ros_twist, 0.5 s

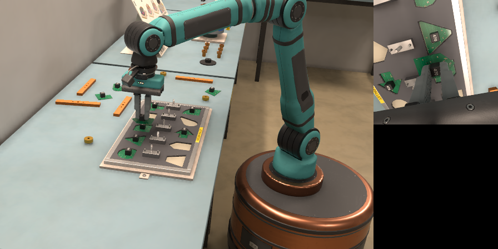R 638 505 83, 0 0 -100, 99 -12 0, 15. Camera 462 1683 647, 4 -90 -44, -100 -7 6

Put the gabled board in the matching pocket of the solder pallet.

twist: {linear: {x: -0.179, y: 0.075, z: -0.018}, angular: {x: -0.01, y: -0.01, z: 0.04}}
gripper: {position: 0.000}
